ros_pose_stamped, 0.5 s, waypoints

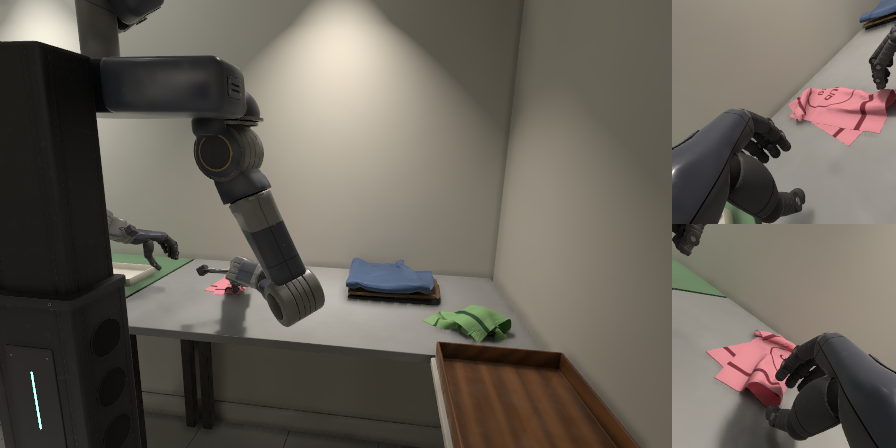R 461 -41 821, 46 28 -84, 81 24 53, 28, tips 15 25 125, 21 69 125, 4 68 125, -13 69 121, -28 71 109. L 448 183 888, 28 -21 -94, -86 39 -34, 45, tips 15 -17 124, 21 -77 125, 4 -77 125, -13 -78 122, -28 -80 109. Base. Camera -603 -515 1259, 97 14 -21, 15 -99 2
right_pose: {position: {x: 0.4607, y: -0.0414, z: 0.8211}, orientation: {x: 0.557, y: 0.781, z: 0.260, w: 0.111}}
right_gripper: {position: 0.0283}
right_thumb: {thumb_x: 0.0146, thumb_y: 0.0251, thumb_z: 0.1246}
right_index: {index_x: 0.0209, index_y: 0.0687, index_z: 0.1253}
right_middle: {middle_x: 0.0041, middle_y: 0.0682, middle_z: 0.1253}
right_ring: {ring_x: -0.0126, ring_y: 0.0690, ring_z: 0.1213}
right_little: {little_x: -0.0279, little_y: 0.0711, little_z: 0.1091}
left_pose: {position: {x: 0.4476, y: 0.1829, z: 0.8876}, orientation: {x: -0.528, y: 0.831, z: -0.165, w: 0.063}}
left_gripper: {position: 0.0451}
left_thumb: {thumb_x: 0.0148, thumb_y: -0.0169, thumb_z: 0.1241}
left_index: {index_x: 0.0213, index_y: -0.0768, index_z: 0.1253}
left_middle: {middle_x: 0.0038, middle_y: -0.0772, middle_z: 0.1252}
left_ring: {ring_x: -0.0130, ring_y: -0.0777, ring_z: 0.1219}
left_little: {little_x: -0.0278, little_y: -0.0796, little_z: 0.1094}
base: {forward: 0.0000, left: 0.0000, turn_left: 0.000}

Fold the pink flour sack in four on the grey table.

right_pose: {position: {x: 0.4513, y: -0.0443, z: 0.8406}, orientation: {x: 0.487, y: 0.843, z: 0.217, w: 0.076}}
right_gripper: {position: 0.0350}
right_thumb: {thumb_x: 0.0145, thumb_y: 0.0209, thumb_z: 0.1246}
right_index: {index_x: 0.0209, index_y: 0.0724, index_z: 0.1253}
right_middle: {middle_x: 0.0040, middle_y: 0.0721, middle_z: 0.1253}
right_ring: {ring_x: -0.0127, ring_y: 0.0727, ring_z: 0.1213}
right_little: {little_x: -0.0280, little_y: 0.0757, little_z: 0.1091}
left_pose: {position: {x: 0.4476, y: 0.1830, z: 0.8873}, orientation: {x: -0.528, y: 0.831, z: -0.164, w: 0.063}}
left_gripper: {position: 0.0448}
left_thumb: {thumb_x: 0.0147, thumb_y: -0.0175, thumb_z: 0.1240}
left_index: {index_x: 0.0213, index_y: -0.0765, index_z: 0.1253}
left_middle: {middle_x: 0.0039, middle_y: -0.0768, middle_z: 0.1251}
left_ring: {ring_x: -0.0129, ring_y: -0.0779, ring_z: 0.1219}
left_little: {little_x: -0.0277, little_y: -0.0794, little_z: 0.1094}
